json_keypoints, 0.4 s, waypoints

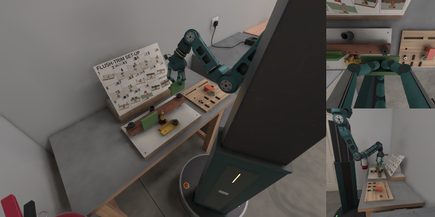R 187 371 200, -2 -4 -100, 50 -86 2, 9, tips 0 -12 150, 9 5 152, -14 8 153. Base. Camera -474 179 709, 63 28 -72, 36 -93 -5
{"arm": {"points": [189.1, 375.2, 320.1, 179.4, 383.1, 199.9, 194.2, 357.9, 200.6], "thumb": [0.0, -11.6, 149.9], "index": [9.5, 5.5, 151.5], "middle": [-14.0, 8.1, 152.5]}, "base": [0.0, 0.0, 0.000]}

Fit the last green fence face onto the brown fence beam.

{"arm": {"points": [113.4, 395.8, 285.0, 105.0, 397.9, 164.9, 115.1, 380.7, 165.6], "thumb": [0.0, -2.0, 144.6], "index": [-8.1, -4.1, 140.0], "middle": [6.1, -3.4, 140.0]}, "base": [-0.1, 0.0, 0.000]}
